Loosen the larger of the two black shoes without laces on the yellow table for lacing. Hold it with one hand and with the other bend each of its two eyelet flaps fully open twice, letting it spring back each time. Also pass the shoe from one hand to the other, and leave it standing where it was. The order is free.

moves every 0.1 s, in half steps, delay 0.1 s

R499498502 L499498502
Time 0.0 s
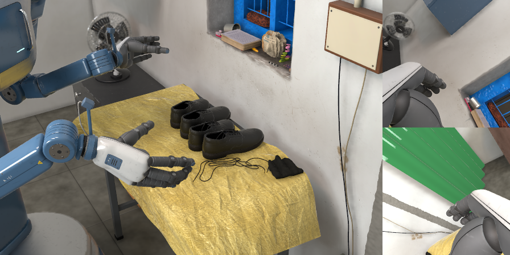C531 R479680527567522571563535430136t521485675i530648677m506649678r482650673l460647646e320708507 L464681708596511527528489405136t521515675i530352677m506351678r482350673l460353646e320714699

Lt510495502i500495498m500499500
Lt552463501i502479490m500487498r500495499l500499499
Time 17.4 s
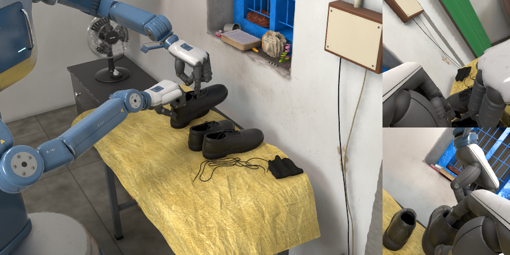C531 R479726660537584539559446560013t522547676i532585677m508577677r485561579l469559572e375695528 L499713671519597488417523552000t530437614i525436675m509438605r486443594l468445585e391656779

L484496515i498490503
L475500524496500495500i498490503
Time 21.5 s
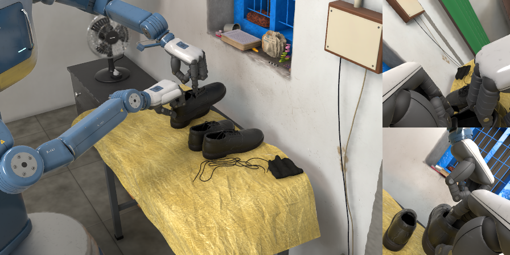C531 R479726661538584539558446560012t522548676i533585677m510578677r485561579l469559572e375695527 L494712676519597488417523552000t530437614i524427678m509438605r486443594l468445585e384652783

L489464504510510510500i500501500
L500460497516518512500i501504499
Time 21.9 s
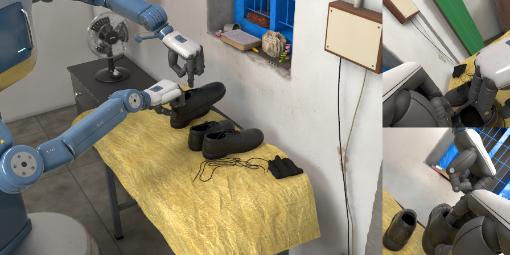C531 R479726661538584539558446561012t521548676i533585677m510578677r485561579l469559572e375695527 L492706678512599494421513560000t530437614i524430678m509438605r486443594l468445585e395636786

L504476495516522509500
L500482497512518507500
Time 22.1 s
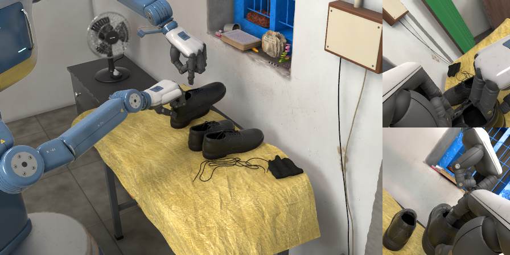C531 R479726661538584539558446561012t521548676i533585677m510578677r485561579l469559572e375695527 L493704677508600500426506567000t530437614i524431677m509438605r486443594l468445585e401628786

L498488499508510503500
Le517472498
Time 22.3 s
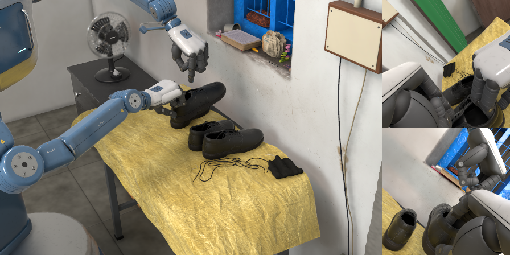C531 R479726661538584539558446561012t521548676i533585677m510578677r485561579l469559572e375695527 L493702678506600504430502571000t530437614i524432677m509438605r486443594l468445585e404624785

hold
hold
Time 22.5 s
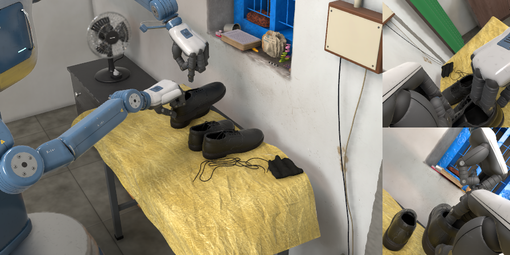C531 R479726661538584539558446561012t521548676i533585677m510578677r485561579l469559572e375695527 L493702678506600504430501571000t530437614i524432677m509438605r486443594l468445585e404623785

Li500499500
Lt500499512i499486504m500500507r500500502
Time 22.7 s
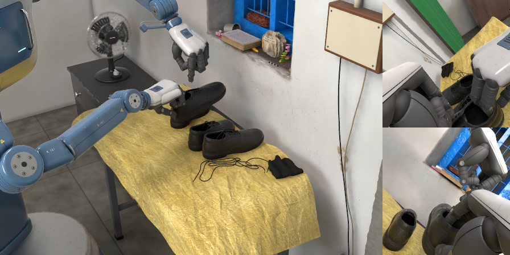C531 R479726661538584539558446561012t521548676i533585677m510578677r485561579l469559572e375695527 L493702678506600504430501571000t530437614i524432677m509438605r486443594l468445585e405622785

Lt497514545i499460507m498491535r499501522l501503509
Lt494549561i501435502m497456563r497481558l500497541
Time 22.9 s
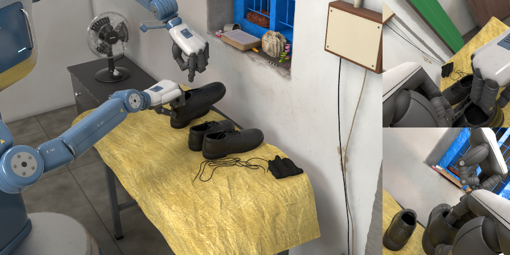C531 R479726661538584539558446561012t521548676i533585677m510578677r485561579l469559572e375695527 L493702678506600504430501571000t530437621i524423679m509439610r486444596l468445585e405622785

Lt492575546i505439497m494421561r496439574l495461566
Lt495564517i506462495m495431534r496411553l488420554
